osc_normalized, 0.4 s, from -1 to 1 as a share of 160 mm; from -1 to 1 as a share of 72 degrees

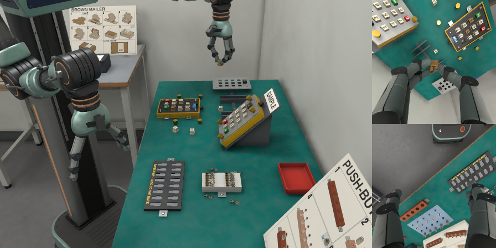R 470 -203 205, 0 0 -100, 0 100 0, 126, tips 0 -75 146, 12 74 147, -12 74 147. L 377 427 239, 1 -1 -100, -100 2 -1, 11, tips 0 15 145, 12 -13 146, -12 -13 146. Base. Camera 1038 -510 679, -57 62 -54, 76 65 -4

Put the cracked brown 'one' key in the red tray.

[0.029, -0.001, -0.014, -0.001, 0.002, 0.000, -1.00, 0.000, 0.000, 0.000, 0.000, 0.000, 0.000, 0.000, 0.000, 0.000, 0.029, -0.001, -0.010, 0.000, 0.003, 0.000, 1.00, 0.000, 0.000, 0.000, 0.000, 0.000, 0.000, 0.000, 0.000, 0.000, 0.555, -0.003, -0.158]
